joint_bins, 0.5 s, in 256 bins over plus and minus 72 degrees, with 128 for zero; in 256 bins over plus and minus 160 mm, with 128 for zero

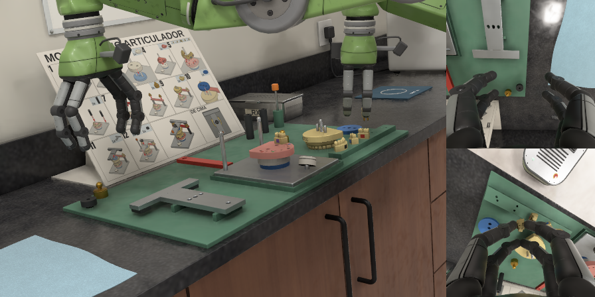R joints -17 -28 62 81 127 140 23, 425 -85 73, 9 5 -99, -52 86 -1, 9, tips 18 -12 146, 18 13 146, -18 5 146, -18 -7 146. L joints 25 23 48 40 123 144 10, 569 421 144, 0 0 -100, -2 100 0, 80, tips 18 48 147, 18 -48 147, -18 -48 147, -18 48 146. Torso joints 809. Base. Camera -199 929 327, 68 -68 -25, -72 -68 -13

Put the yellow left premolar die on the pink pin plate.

100 155 121 110 120 133 149 0 128 128 128 128 128 128 128 128 128 128 128 128 128 128 128 128 128 128 128 163 128 128 128 128 128 128 128 128 128 128 128 128 128 128 128 128
